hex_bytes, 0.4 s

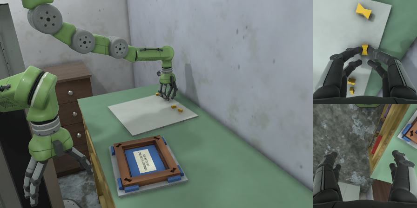R -265 448 536, 0 100 0, 73 0 69, 126, tips 18 -74 147, 18 74 147, -18 74 147, -18 -74 147. L 35 624 1445, 0 100 0, 81 0 59, 13, tips 18 14 147, 18 -15 146, -18 -14 147, -18 15 146. Base. Camera 653, -2 42 91, 100 5 0

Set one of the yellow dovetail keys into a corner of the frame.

80080080080080080000080080080080080080080080080080080080080280180F800800800FD98007C380080082B8018008458018007C8801800800800
